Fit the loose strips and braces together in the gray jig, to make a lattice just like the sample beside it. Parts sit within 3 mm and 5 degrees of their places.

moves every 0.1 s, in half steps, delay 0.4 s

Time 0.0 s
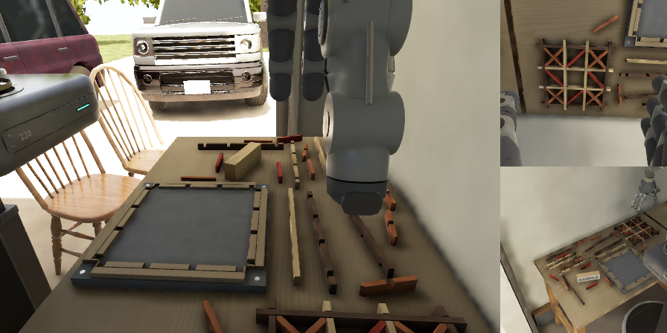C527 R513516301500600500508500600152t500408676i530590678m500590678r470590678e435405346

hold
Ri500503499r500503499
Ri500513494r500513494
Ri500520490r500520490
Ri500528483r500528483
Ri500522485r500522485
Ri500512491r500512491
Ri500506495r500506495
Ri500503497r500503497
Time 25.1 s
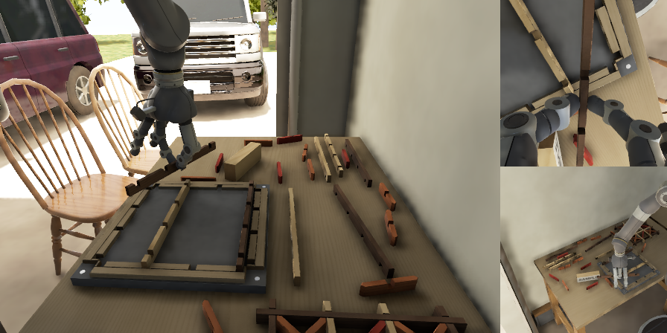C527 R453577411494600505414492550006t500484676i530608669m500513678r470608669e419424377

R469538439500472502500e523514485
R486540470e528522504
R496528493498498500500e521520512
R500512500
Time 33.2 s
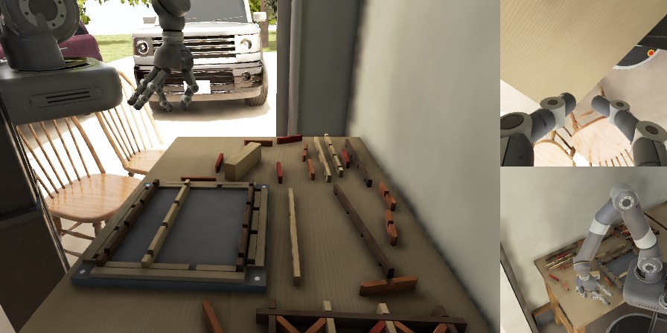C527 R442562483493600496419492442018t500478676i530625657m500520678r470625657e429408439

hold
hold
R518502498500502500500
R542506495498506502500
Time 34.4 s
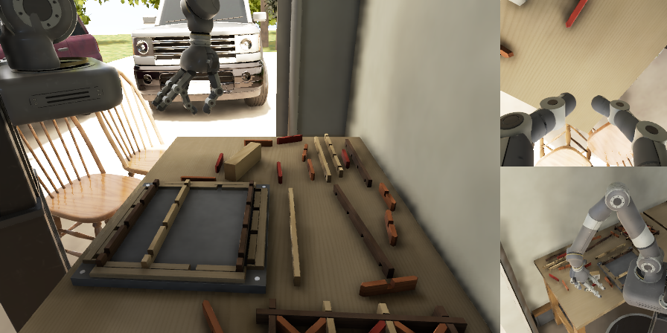C527 R463565481490599495412489453018t500478676i530625657m500520678r470625657e442413439

R618516487498520502500e571556471
R618514487498520502500
R618514487501520504500
R616516488500520502500e556566486
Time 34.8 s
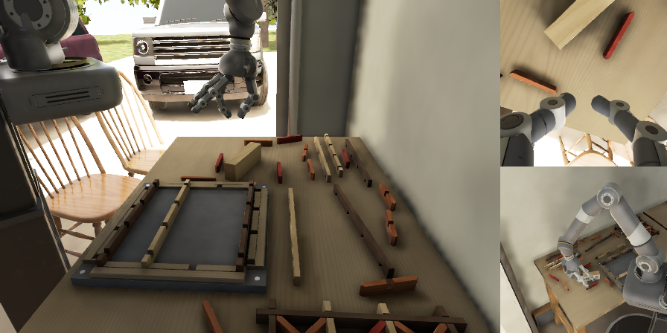C527 R487568478487599495407486465018t500478676i530625657m500520678r470625657e460423433

R618516485500520502500e558572484
R618516485500520502500e554578493
R614514486500518502500
R606514490500518502500
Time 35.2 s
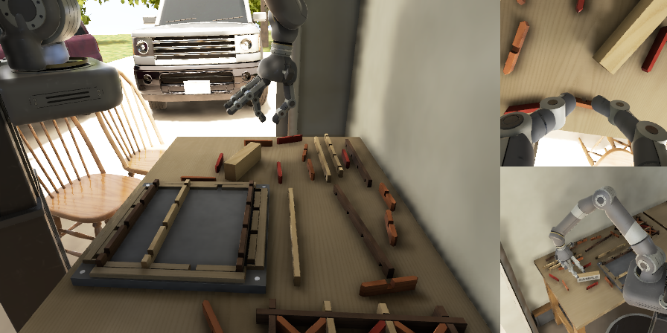C527 R516571475482598497403482482018t500478676i530625657m500520678r470625657e475436428

R594522492500516500500e540594498
R580532493500512500500e539606483
R558536492500510500500e529592484
R530534496e514558491
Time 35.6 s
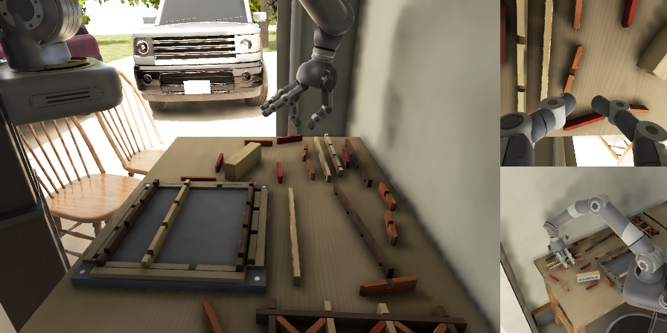C527 R542575471478598500402478497018t500478676i530625657m500520678r470625657e487454427

R508524500
R500510502
hold
hold
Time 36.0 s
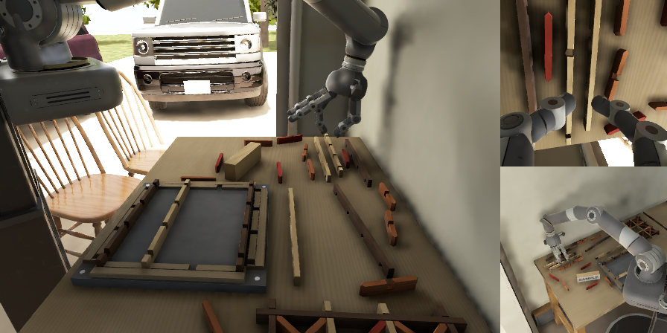C527 R560581469476597502403476507018t500478676i530625657m500520678r470625657e495476426

hold
hold
hold
R500498502
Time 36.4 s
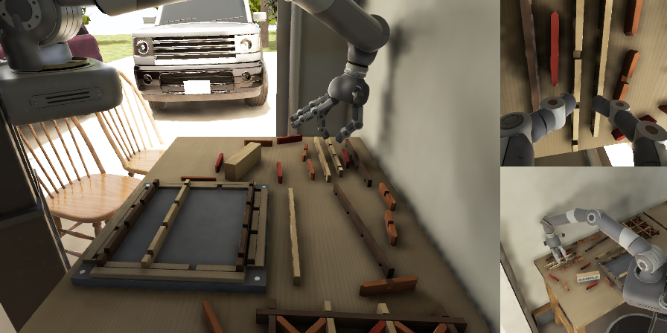C527 R561585469477597502403477507018t500478676i530625657m500520678r470625657e496480425

hold
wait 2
R500512510499500494500t500502499m500498499
R502526518500500490500t500505498i500496503m500493498r500495504
R501536514t500502500i500499500m500498500r500500501
